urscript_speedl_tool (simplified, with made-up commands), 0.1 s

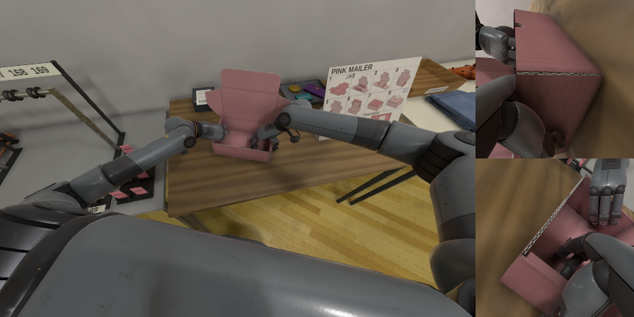R 121 569 418, 12 99 -1, -98 12 17, 74, tips 17 5 123, 29 105 122, 6 86 123, -16 87 121. L -85 562 491, 13 72 68, -99 5 14, 4, tips 15 -37 122, 24 -56 124, 6 -59 123, -14 -60 121. Base. Head 12 58. Camera 1371, 0 84 54, 100 0 0

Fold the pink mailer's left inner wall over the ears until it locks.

right: speedl(in_tool([0.000, -0.035, -0.177, 0.00, 0.00, 0.00]), a=5)
right: rq_move(69)
right: set_thumb([0.000, 0.000, 0.000])
right: set_index([0.000, 0.000, 0.000])
right: set_middle([0.000, 0.000, 0.000])
right: set_ring([0.000, 0.000, 0.000])
left: speedl(in_tool([-0.043, -0.011, -0.012, 0.13, 0.01, 0.12]), a=5)
left: rq_move(254)
left: set_thumb([0.000, 0.000, 0.000])
left: set_index([0.000, 0.000, 0.000])
left: set_middle([0.000, 0.000, 0.000])
left: set_ring([0.000, 0.000, 0.000])
set_base([0.000, 0.000, 0.00])
set_head([0.00, 0.00])
